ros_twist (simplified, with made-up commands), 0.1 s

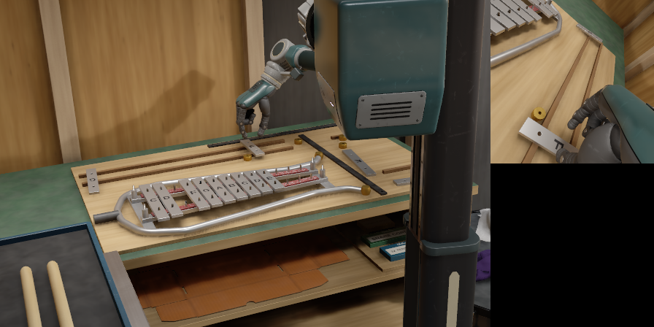R 166 -696 66, 5 3 -100, 96 27 6, 16, tips 15 25 124, 15 68 126, 7 44 74, -10 40 66, -21 39 60. Base. Camera 330 1115 692, -7 -93 -37, -99 10 -5

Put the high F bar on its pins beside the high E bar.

twist: {linear: {x: -0.002, y: -0.009, z: -0.043}, angular: {x: 0.00, y: 0.00, z: 0.00}}
gripper: {position: 0.016}
thumb: {thumb_x: 0.000, thumb_y: 0.000, thumb_z: 0.000}
index: {index_x: 0.000, index_y: 0.000, index_z: 0.000}
middle: {middle_x: 0.000, middle_y: 0.000, middle_z: 0.000}
ring: {ring_x: 0.000, ring_y: 0.000, ring_z: 0.000}
little: {little_x: 0.000, little_y: 0.000, little_z: 0.000}
cmd_vel: {linear: {x: 0.000, y: 0.000}, angular: {z: 0.00}}
